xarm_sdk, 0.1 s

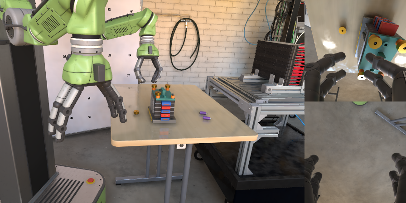R 410 -423 885, 0 0 -100, 61 79 0, 126, tips 18 -74 147, 18 74 147, -18 74 147, -18 -74 147. L 444 92 862, 12 -26 -96, 90 43 0, 35, tips 18 25 147, 18 -26 147, -18 -25 146, -18 25 147. Base. Camera 606 -846 1099, -14 93 -33, 98 17 5
right.set_servo_cartesian([410.0, -423.2, 885.0, 180.0, 0.1, 142.1])
right.set_gripper_position(850)
right.move_thumb(18.4, -73.8, 146.7)
right.move_index(18.4, 73.7, 146.7)
right.move_middle(-18.4, 73.7, 146.7)
right.move_ring(-18.4, -73.7, 146.7)
left.set_servo_cartesian([444.3, 91.6, 862.5, -179.9, 16.6, 115.8])
left.set_gripper_position(236)
left.move_thumb(18.2, 25.5, 146.9)
left.move_index(18.4, -25.5, 146.9)
left.move_middle(-18.4, -25.2, 146.5)
left.move_ring(-18.4, 24.7, 146.6)
base.move(0.0, 0.0, 0.0)

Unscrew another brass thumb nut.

right.set_servo_cartesian([411.0, -423.0, 884.6, 180.0, 0.0, 142.1])
left.set_servo_cartesian([487.9, 117.7, 861.7, -179.8, 16.6, 88.3])
left.set_gripper_position(237)
left.move_thumb(18.2, 26.0, 146.8)
left.move_index(18.4, -25.0, 146.8)
left.move_middle(-18.4, -25.5, 146.4)
left.move_ring(-18.4, 25.5, 146.5)
base.move(0.1, 0.1, 0.0)
